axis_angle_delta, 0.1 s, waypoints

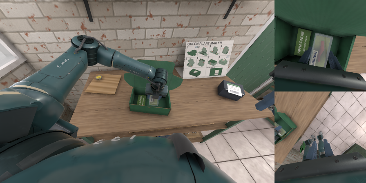R 359 -241 327, 0 0 -100, -17 -99 0, 24. L 483 74 86, 26 7 -96, 24 -97 0, 54. Base. Head 23 47. Camera 104 30 531, 63 26 -73, 38 -92 0

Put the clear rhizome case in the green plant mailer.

right position: 0.0 0.0 0.0; rotation: -0.48 -0.67 -0.57 0.3; gripper: 2.4
left position: 0.0 0.0 -5.5; rotation: -0.48 -0.68 0.55 0.3; gripper: 5.1
base: 0.0 0.0 0.0
head: -0.2 -0.1
